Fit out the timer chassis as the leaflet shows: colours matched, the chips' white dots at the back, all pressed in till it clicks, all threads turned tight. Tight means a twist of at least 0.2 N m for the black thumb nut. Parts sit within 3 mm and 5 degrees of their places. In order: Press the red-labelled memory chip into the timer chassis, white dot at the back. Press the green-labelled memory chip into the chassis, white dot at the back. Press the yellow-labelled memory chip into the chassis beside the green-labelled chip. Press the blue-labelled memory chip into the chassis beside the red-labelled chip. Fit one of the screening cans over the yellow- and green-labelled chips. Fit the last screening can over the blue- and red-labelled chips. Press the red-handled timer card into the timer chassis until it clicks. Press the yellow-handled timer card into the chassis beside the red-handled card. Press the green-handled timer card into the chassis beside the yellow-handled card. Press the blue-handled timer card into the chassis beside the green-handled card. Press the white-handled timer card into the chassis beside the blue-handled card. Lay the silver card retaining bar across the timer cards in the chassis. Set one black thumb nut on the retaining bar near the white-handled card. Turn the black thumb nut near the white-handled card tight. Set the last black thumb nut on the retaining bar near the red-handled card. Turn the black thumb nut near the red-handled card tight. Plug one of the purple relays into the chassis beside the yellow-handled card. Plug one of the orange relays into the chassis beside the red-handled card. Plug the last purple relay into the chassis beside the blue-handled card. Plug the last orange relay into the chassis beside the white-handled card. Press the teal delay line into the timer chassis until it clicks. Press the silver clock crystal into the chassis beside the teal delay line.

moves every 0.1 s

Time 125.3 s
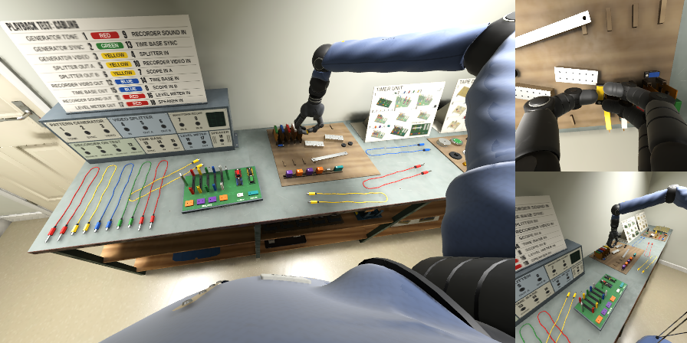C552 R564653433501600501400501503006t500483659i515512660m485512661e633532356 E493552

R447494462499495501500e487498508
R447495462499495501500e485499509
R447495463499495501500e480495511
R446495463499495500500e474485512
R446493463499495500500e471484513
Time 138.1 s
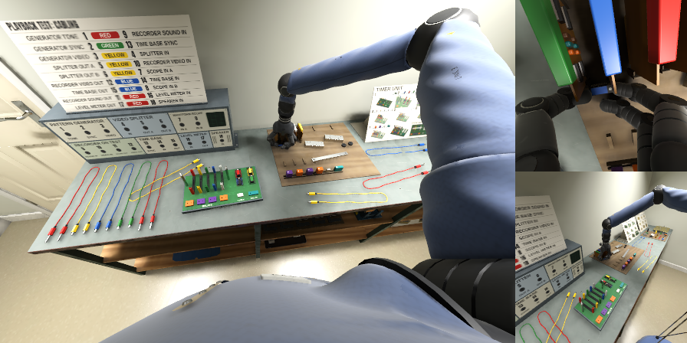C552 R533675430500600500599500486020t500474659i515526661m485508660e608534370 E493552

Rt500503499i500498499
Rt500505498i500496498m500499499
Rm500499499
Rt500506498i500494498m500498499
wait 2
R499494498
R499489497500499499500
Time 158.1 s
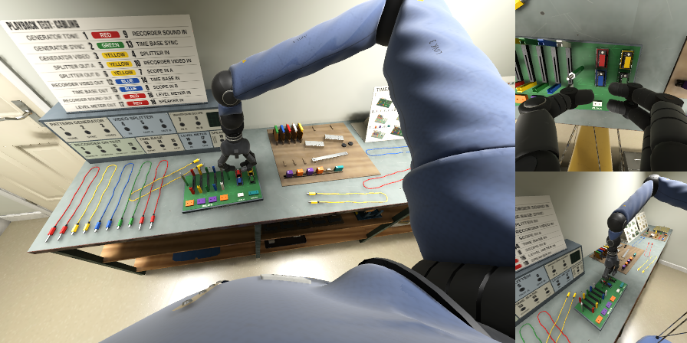C552 R479649367499600500598501519021t500477659i515521661m485521661e579522375 E493552

Rt500472518i500530518m500530518
Rt500449519i500547518m500547518
Rt500447510i500553509m500553509
Rt500463500
Rt500479496i500522497m500521498
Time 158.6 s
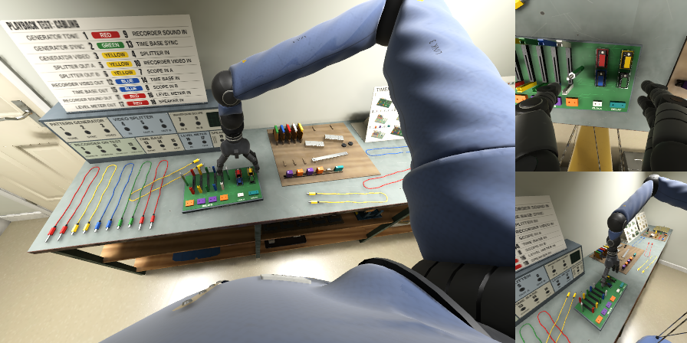C552 R479649367499600500598501519145t500415678i515582680m485582680e579522375 E493552

Ri500511498m500511498
hold
hold
R500492499t500504500i500496500m500496500
R501484500t500513500i500488500m500488500
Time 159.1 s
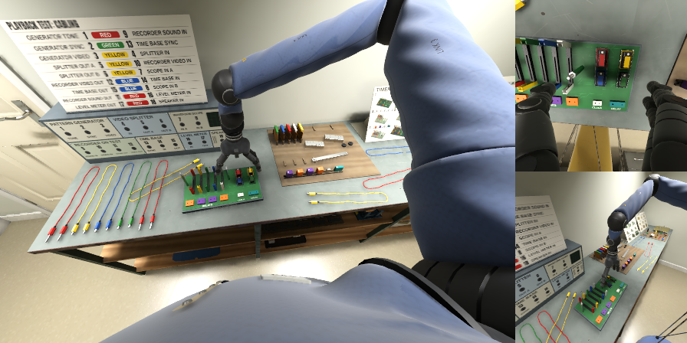C552 R479647367499600500598501519152t500411677i515587679m485587678e580521375 E493552

R504475503t500512500i500489500m500488500
R509470505500501499500t500510499i500489499m500489499
R517473511t500507500i500490500m500490500
R526482516500502499500t500506500i500496500m500496500
R536494523500503500500e537497490
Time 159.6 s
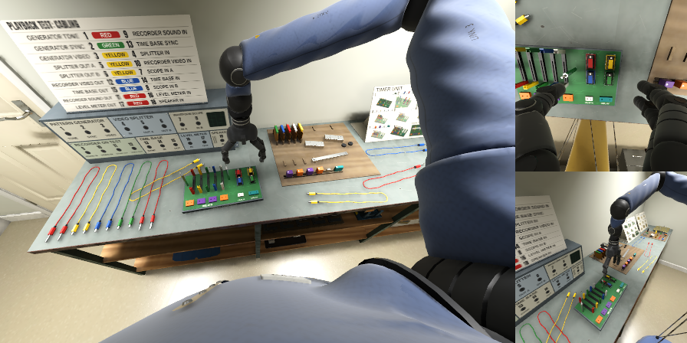C552 R488636373499600500599501517123t500427677i515572678m485572678e589514372 E493552

R545503528500504500500t500500501i500495500m500495500
R551507532500504499500t500498500i500497500m500498500
R553508534500504499500t500502500m500497500
R554508534500504499500t500514501i500491501m500491501e542509486
R555508534500505499500t500503500i500498500m500498500e542507484
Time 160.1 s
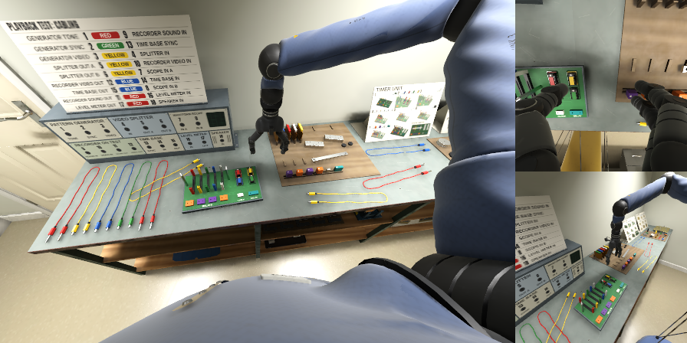C552 R512640389499600499599501510114t500431677i515568679m485567679e611517365 E493552

R555508534501505499500t500498499i500502499m500503499e538508484
R554508534501504499500i500505499e535510485
R553508535501504500500e532510485
R553508534501505500500e528510486
R554508534501505499500m500501500e525510487
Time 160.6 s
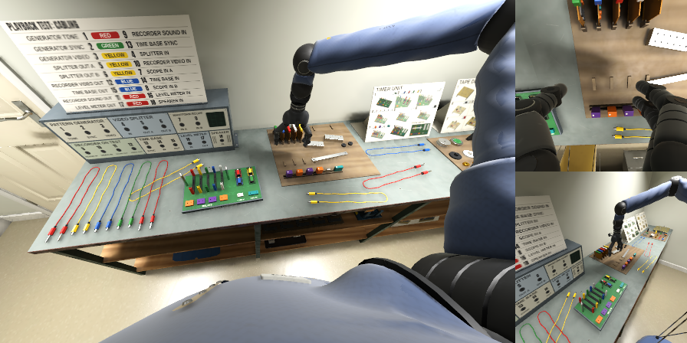C552 R544645409499600499600501501118t500429677i515569678m485569678e629521356 E493552

R554507534501504499500e521509489
R553508534501504499500e519510490
R552508533501504499500e515509492
R549508531501504499500e512511494
R543508528501503500500e508508496
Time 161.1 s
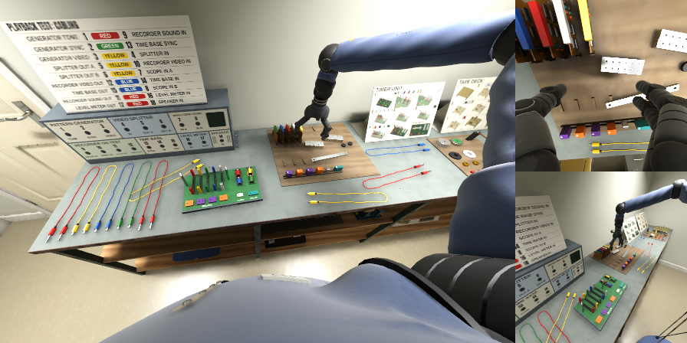C552 R571650427500600499600500494118t500429677i515569678m485570678e638525351 E493552

R535513522501502500500e505512499
R526517516501501499500e501513502
R516519509501501499500
R507517505
R502515501
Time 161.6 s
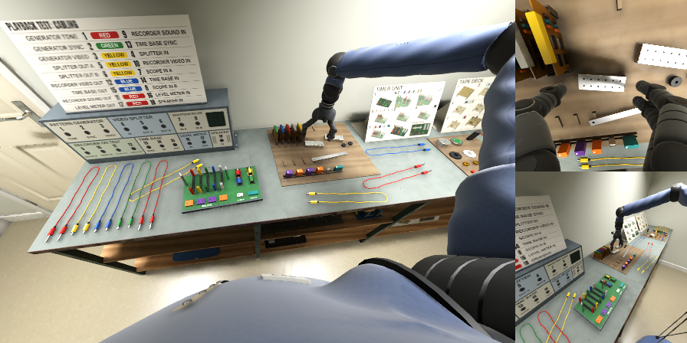C552 R581660433500600499600500492118t500429677i515569678m485570678e640530351 E493552

R500510499
R499505498
hold
R499500499
hold
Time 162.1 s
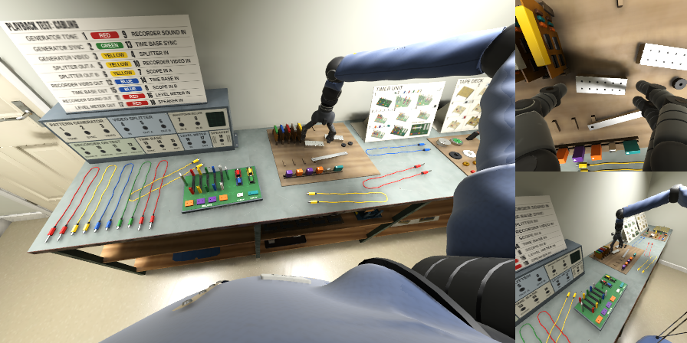C552 R581662434500600500600500492118t500429677i515569678m485570678e639532351 E493552

hold
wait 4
R499505498
R499512498
R500516498
R500515499
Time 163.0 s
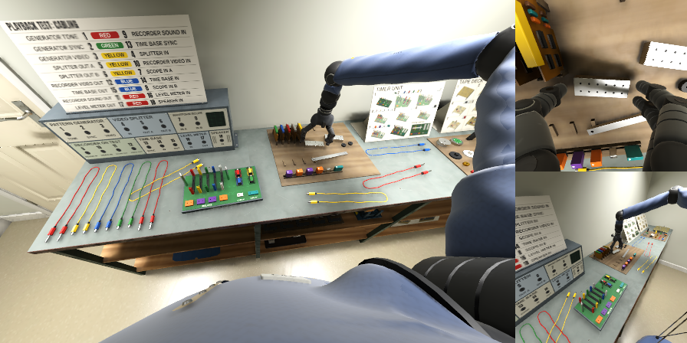C552 R581667433500600500600500492118t500429677i515569678m485570678e639534352 E493552

R500512498
R499508498
R499502499
hold
hold
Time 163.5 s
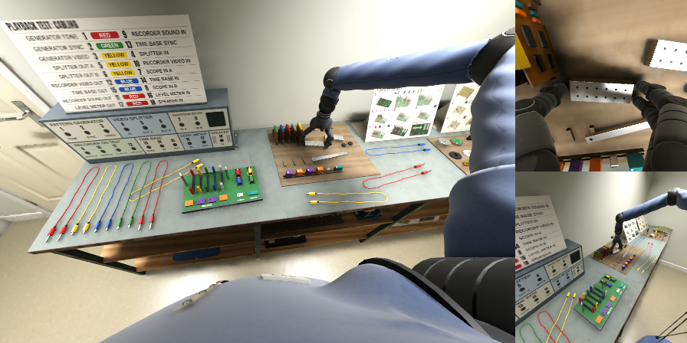C552 R581671433500600500600500492118t500429677i515569678m485570678e639537353 E493552

Rt500509500i500491500m500490500
Rt500512500i500487500m500487500
Rt500511500m500494500
Rt500500501m500499500
Rt500509501i500489501m500488501
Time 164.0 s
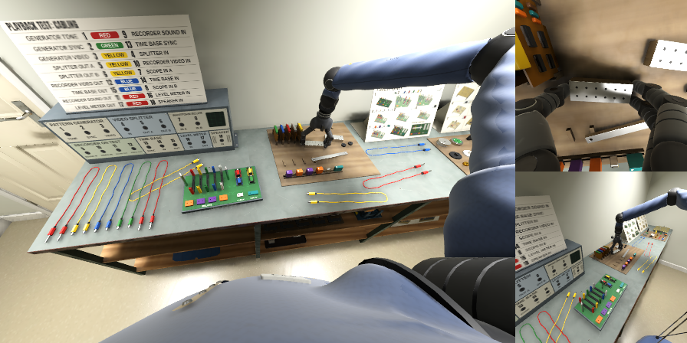C552 R582671433500600500600500492102t500436677i515560678m485561678e639537353 E493552

Rt500527499i500477499m500475499
R499499499t500541495i500467497m500466497
Ri500470497m500469497
Rt500541494i500468496m500467496
Rt500536495i500471497m500470497
Rt500531497i500474498m500474498
Rt500527498i500477498m500476498
Rt500525498i500479498m500479498
Rt500522499i500481499m500481499
Rt500521499i500483499m500482499
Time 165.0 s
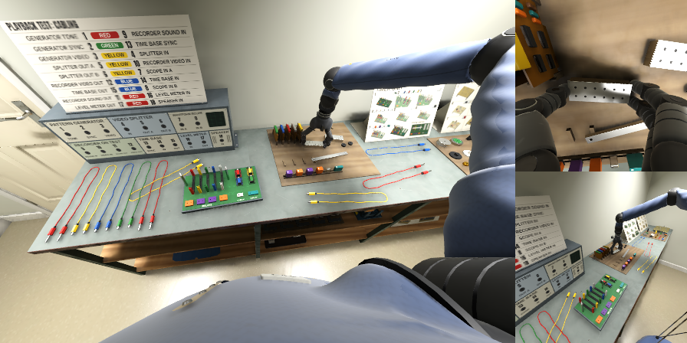C552 R581671433500600500600500492099t500436676i515558678m485558678e639537353 E493552

Rt500520499i500484499m500483499
Rt500519499i500485499m500484499
Rt500519500m500485499
Rt500519500i500486499
Rt500518500m500486499
Rt500517500i500487500
hold
Rm500487500
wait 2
Rt500508500i500494500m500493500
Rt500499500i500499500m500499500
R499499499t500498500i500501500m500501500
Rt500498500i500503500m500503500
Rt500497500i500504500m500504500
Rt500494500i500508500m500508500
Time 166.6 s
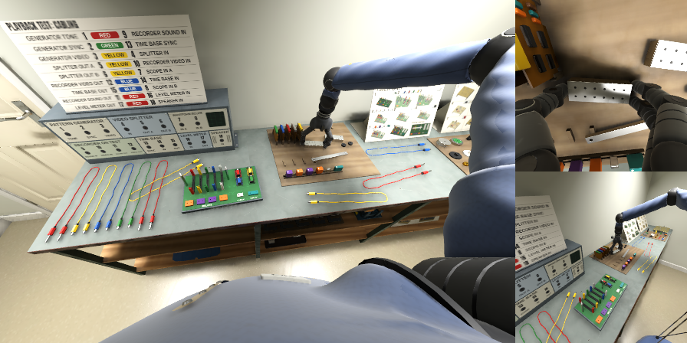C552 R581671433500600500600500492107t500432676i515561678m485561678e639537353 E493552

Ri500509500m500509500
Rt500498500
hold
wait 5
R499495499
R499489499
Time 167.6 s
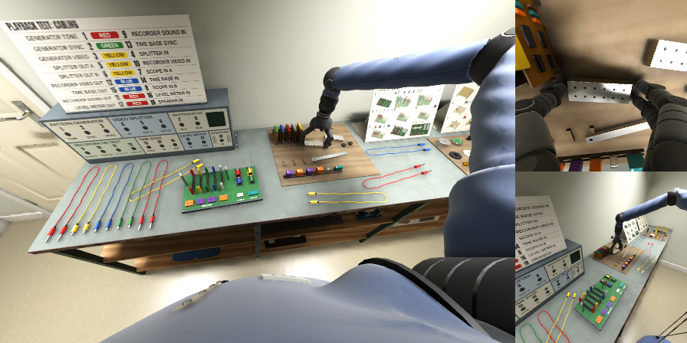C552 R581671433500600500600500492118t500429676i515569678m485569678e639536353 E493552

R499481499
R499474499
R499473499e500487498
R499475499
R499485499
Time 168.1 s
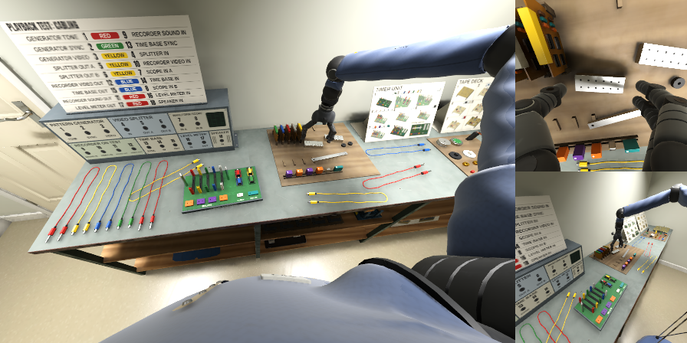C552 R581660433500600500600500492118t500429676i515569678m485569678e640531351 E493552

R500497499
R500505500
R499507500
R499505499
R499503498
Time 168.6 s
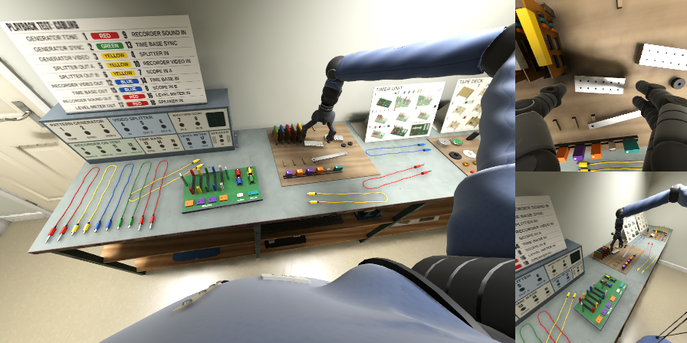C552 R581662433500600500600500492118t500429676i515569678m485569678e639531351 E493552

hold
hold
hold
R499499499
hold
hold
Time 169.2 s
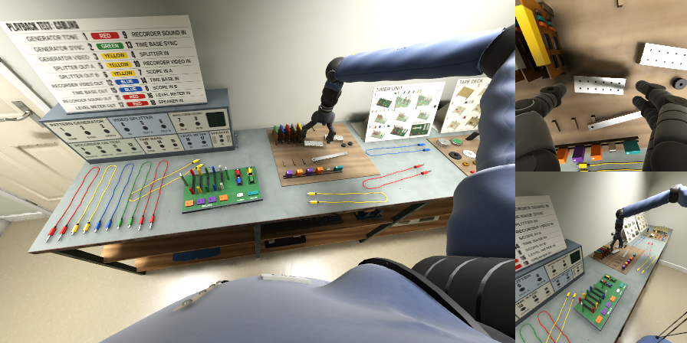C552 R581663433500600500600500492118t500429676i515569678m485569678e640532351 E493552

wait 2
R498502499
R498507499
R497512499
R498514499
R498513499
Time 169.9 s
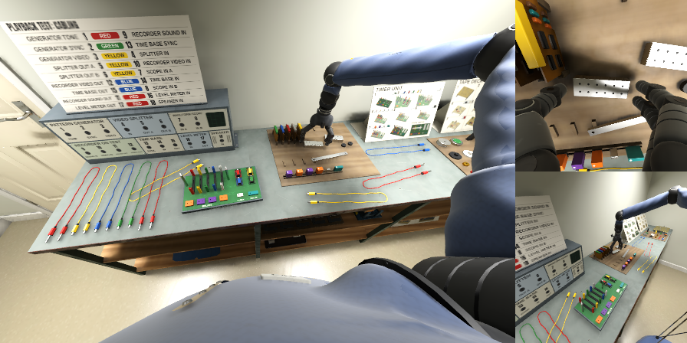C552 R581667433500600500600500492118t500429676i515569678m485569678e638535353 E493552

R499510499
R499506499
R500503499
hold
R499499499
